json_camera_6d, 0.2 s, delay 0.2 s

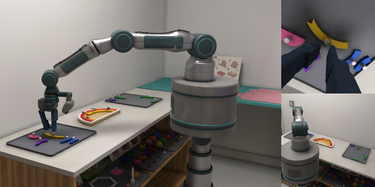R -423 170 1510, -1 97 23, 99 4 -12, 18. Base. Camera 1332, 2 -97 -23
{"arm": {"position": [-0.423, 0.170, 1.510], "rotation": [0.125, -0.226, 0.966, 0.992, 0.042, -0.119], "gripper": 0.018}, "base": [0.000, 0.000, 0.000]}

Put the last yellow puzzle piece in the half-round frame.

{"arm": {"position": [-0.423, 0.169, 1.512], "rotation": [0.124, -0.223, 0.967, 0.992, 0.043, -0.117], "gripper": 0.018}, "base": [0.000, 0.000, 0.000]}
